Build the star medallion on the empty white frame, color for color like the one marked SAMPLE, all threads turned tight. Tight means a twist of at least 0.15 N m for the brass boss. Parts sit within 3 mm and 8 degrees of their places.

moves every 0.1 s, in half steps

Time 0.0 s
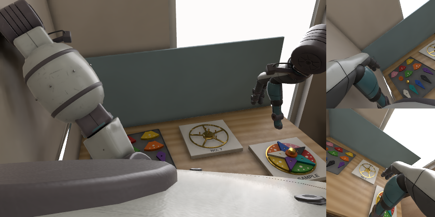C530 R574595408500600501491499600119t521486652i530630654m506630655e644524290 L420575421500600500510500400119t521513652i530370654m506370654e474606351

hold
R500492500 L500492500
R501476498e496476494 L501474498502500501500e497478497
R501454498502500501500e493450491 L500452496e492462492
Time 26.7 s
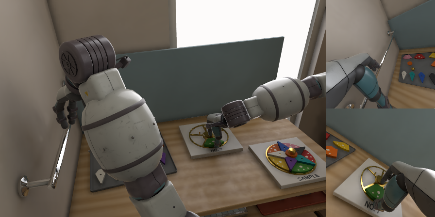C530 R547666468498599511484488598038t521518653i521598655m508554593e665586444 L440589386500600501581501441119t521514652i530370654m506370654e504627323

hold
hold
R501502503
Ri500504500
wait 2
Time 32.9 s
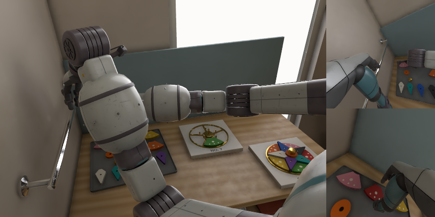C530 R445666483499600502483498599041t521516653i521600655m508554593e565604439 L436588411500600501574501433119t521514652i530370654m506370654e492627342

R499532497
R498522499500498500500
R500512500
R501510498
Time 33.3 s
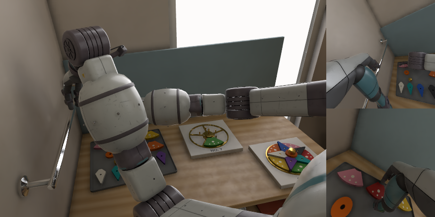C530 R445670483500600502482498598041t521516653i521600655m508554593e565606438 L436588411500600501574501433119t521514652i530370654m506370654e492627342

R502504496
R501502492
R504500486
R503500482
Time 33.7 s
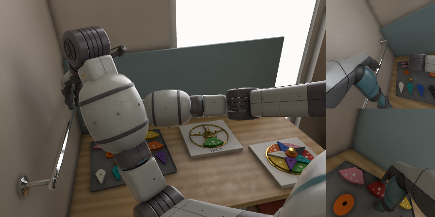C530 R446670481500600502482498598041t521516653i521600655m508554593e566607438 L436588411500600501574501433119t521514652i530370654m506370654e492627342

R502498486
hold
R501500498
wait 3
R497500512500502500500
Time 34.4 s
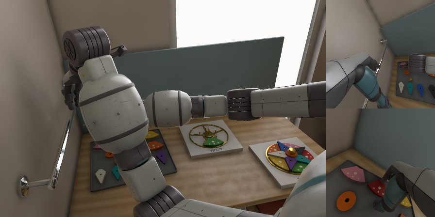C530 R446670479500600502482498598041t521516653i521600655m508554593e566607438 L436588411500600501574501433119t521514652i530370654m506370654e492627342

R494502524
R494508519500502500500
R497516507
R500514500
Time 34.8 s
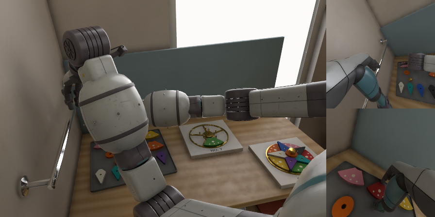C530 R445672483500600502483498599041t521516653i521600655m508554593e564607437 L436589411500600501574501433119t521514652i530370654m506370654e492627342

hold
hold
Rt500503500i500497500
Rt500505500i500495500
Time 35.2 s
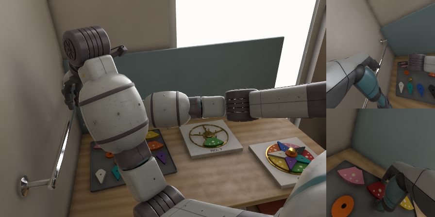C530 R445672483500600502483498599041t521516653i521600655m508554593e564607436 L436588411500600501574501433119t521514652i530370654m506370654e492627342

Ri500495500
Rt500504500i500494500
Rt500504500i501494500
Rt500499500i500499499
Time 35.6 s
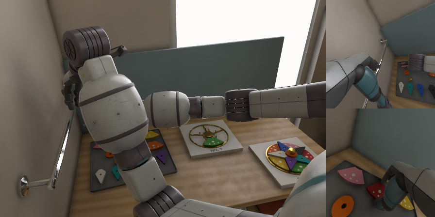C530 R445672483500600502483498599034t521520653i521594655m508554593e564607436 L436588411500600501574501433119t521514652i530370654m506370654e492627342

Rt501503500i501496499m500500499
Rt501506499i501495499m500499496
R500496500
R500488500i500495500m500500496e500488506
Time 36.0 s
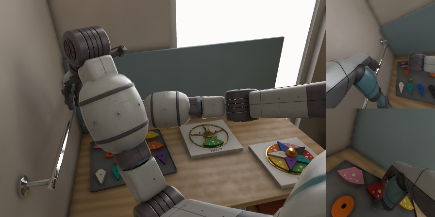C530 R445672483500600502483498599033t522521653i522594654m508553590e564607437 L436589411500600501574501433119t521514652i530370654m506370654e492627342

R500470500i500494500m500500496
R499446502t500505500m500500496
R513430499498496499500m500500496
R536418498498488499500
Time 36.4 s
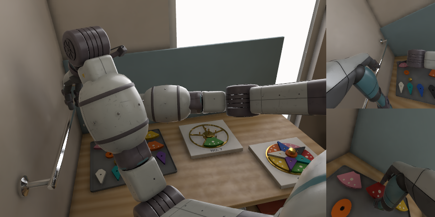C530 R445663482500600502483498598033t522520653i521593655m508554585e566603439 L436589411500600501574500433119t521514652i530370654m506370654e492627342

R570430499500478500500m500501497e596480551
R605462499500470500500e635488555
R627492497498464499500e659494550
R636500497496460498500m500501498e668490539
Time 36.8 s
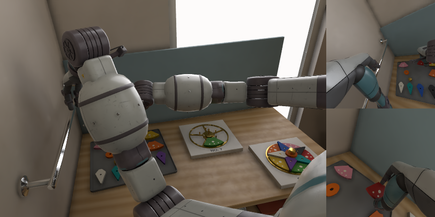C530 R460653482499600503467497594033t522520653i521593655m509555582e591601450 L436589411500600501574500433119t521514652i530370654m506370654e492628342

R634498496496458498500e668480530
R632498495498458499500e665470520
R633504493498460499500e662464512
R632502495496460500500e657454504
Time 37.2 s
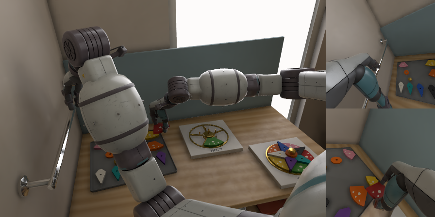C530 R487653481499600503442497581034t521520653i521593655m509556580e624596454 L436589411500600501574500433119t521514652i530370654m506370654e492628342

R633500498496460500500e652444495
R633500498496458500500e647436486
R634502496496458498500e639430481
R632500495498460499500e630424475
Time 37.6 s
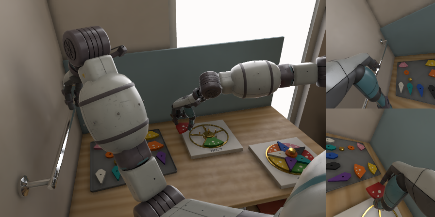C530 R517653481499600502419498559034t521520653i521593655m509556580e653584452 L436588411500600501574501433119t521514652i530370654m506370654e492627342

R632502495497460501500
R634500496497460501500
R633500498496460500500
R633502498496460498500
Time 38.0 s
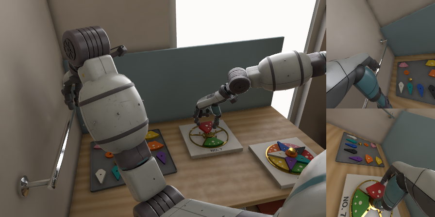C530 R543653479498600502406498534034t521520653i521593655m509556580e676568445 L436588411500600501574501433119t521514652i530370654m506370654e492627342

R614510498497466501500
R583528498497476501500
R548532501498486499500
R519522501
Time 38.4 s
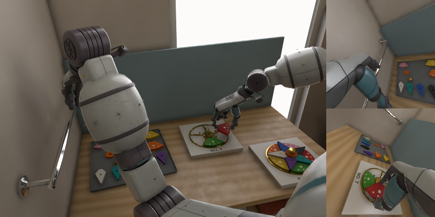C530 R561658479498600501401498516034t521520653i521593655m509556580e686559440 L436588411500600501574501433119t521514652i530370654m506370654e492628342

R504506502498498499500
hold
hold
R502498501
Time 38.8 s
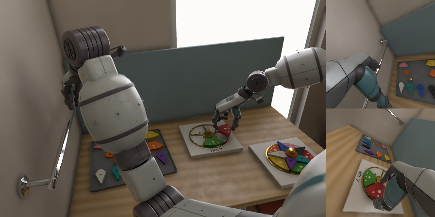C530 R562658479498600500401498515034t521520653i521593655m509556580e686560440 L436588411500600501574501433119t521514652i530370654m506370654e492627342

hold
R500512504500498500500
R501532507
R501544507500496500500
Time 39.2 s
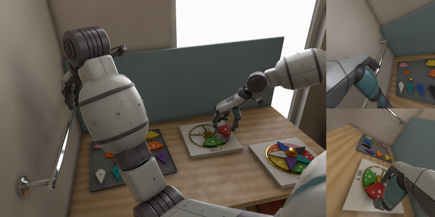C530 R562661480498600500401498514034t521520653i521593655m509556580e685561440 L436588411500600501574501433119t521514652i530370654m506370654e492627342

R501538503
R501524503
hold
R501502498
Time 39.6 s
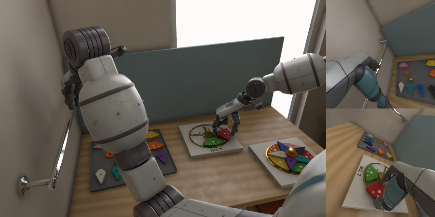C530 R562667481498600500401498513034t521520653i521593655m509556580e684563441 L436588411500600501574501433119t521514652i530370654m506370654e492627342

hold
hold
Rt500503500i500497500
Rt499500500i500499500
Rt500499500i500501500
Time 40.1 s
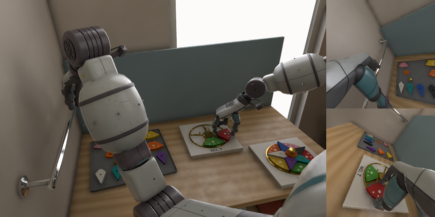C530 R562667480498600500401498513035t521519653i521594655m509556580e684563441 L436588411500600501574501433119t521514652i530370654m506370654e492627342

hold
Rt500499500i500501500
Rt500499500i500501500
Rt500496500i500503500
Rt500497500
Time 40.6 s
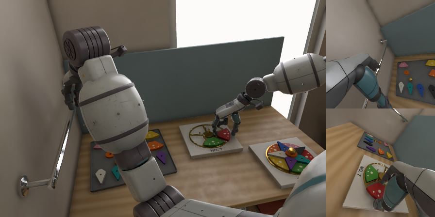C530 R562667480498600500401498513038t521518653i521596655m509556580e684563441 L436588411500600501574501433119t521514652i530370654m506370654e492627342

Rt500499500i500503500m500499504
Rt500501500m500500507
Rm500500507
R500498500m500500507
